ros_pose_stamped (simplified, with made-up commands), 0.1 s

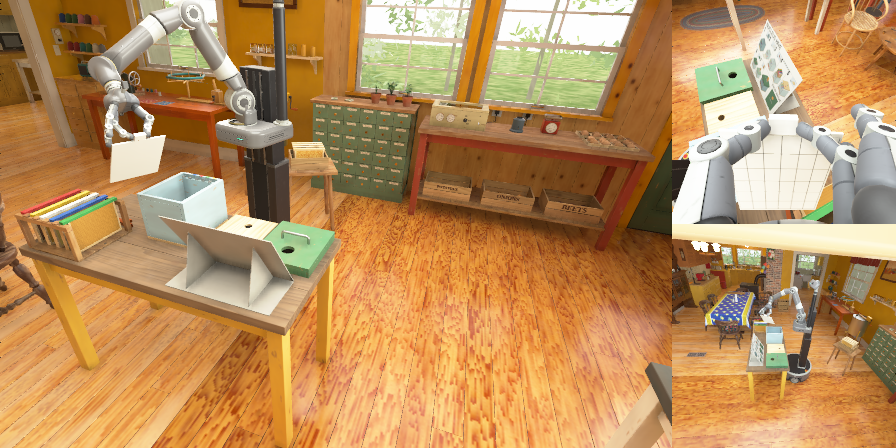R 604 33 464, 16 70 -70, 98 -20 2, 33, tips 0 -30 175, 30 96 176, 0 26 177, -30 95 177. Base. Camera 1321 1312 844, -75 -44 -49, -53 85 4
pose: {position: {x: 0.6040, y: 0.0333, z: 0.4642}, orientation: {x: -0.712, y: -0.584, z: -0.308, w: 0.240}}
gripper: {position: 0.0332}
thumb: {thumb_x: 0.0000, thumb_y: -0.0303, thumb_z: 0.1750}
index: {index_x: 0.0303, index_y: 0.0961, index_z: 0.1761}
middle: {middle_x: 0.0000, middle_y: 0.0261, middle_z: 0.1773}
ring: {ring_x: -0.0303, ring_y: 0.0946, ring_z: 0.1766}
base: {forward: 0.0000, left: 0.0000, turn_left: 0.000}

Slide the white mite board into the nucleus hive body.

pose: {position: {x: 0.6039, y: 0.0332, z: 0.4645}, orientation: {x: -0.712, y: -0.584, z: -0.307, w: 0.239}}
gripper: {position: 0.0184}
thumb: {thumb_x: 0.0000, thumb_y: -0.0060, thumb_z: 0.1659}
index: {index_x: 0.0303, index_y: 0.0959, index_z: 0.1762}
middle: {middle_x: 0.0000, middle_y: -0.0101, middle_z: 0.1610}
ring: {ring_x: -0.0303, ring_y: 0.0945, ring_z: 0.1766}
base: {forward: -0.0068, left: 0.0000, turn_left: 0.000}
